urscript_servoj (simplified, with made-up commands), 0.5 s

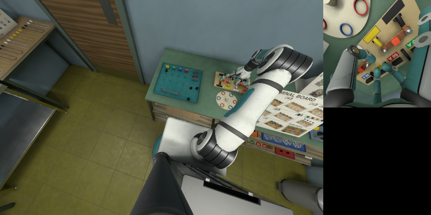R joints 21 56 72 0 52 -11, 679 -232 60, 0 0 -100, 99 -16 0, 22, tips 0 -19 133, 112 -36 129, 11 15 133, -11 16 132, -112 -36 130. Torso joints 698. Base. Camera -3 201 818, 35 10 -93, 28 -96 0
servoj([0.3599, 0.9780, 1.2526, -0.0008, 0.9052, -0.2007])
rq_move(220)
set_thumb([0.000, -0.019, 0.133])
set_index([0.112, -0.036, 0.129])
set_middle([0.011, 0.015, 0.133])
set_ring([-0.011, 0.016, 0.132])
set_little([-0.112, -0.036, 0.130])
set_torso([0.698])
set_base([0.000, 0.000, 0.0000])

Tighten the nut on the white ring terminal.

servoj([0.4112, 0.9997, 1.1833, 0.0047, 0.9568, -1.1706])
set_thumb([0.000, -0.019, 0.132])
set_index([0.112, -0.036, 0.130])
set_middle([0.012, 0.015, 0.133])
set_ring([-0.011, 0.015, 0.132])
set_little([-0.114, -0.037, 0.128])
set_base([0.000, 0.000, -0.0002])
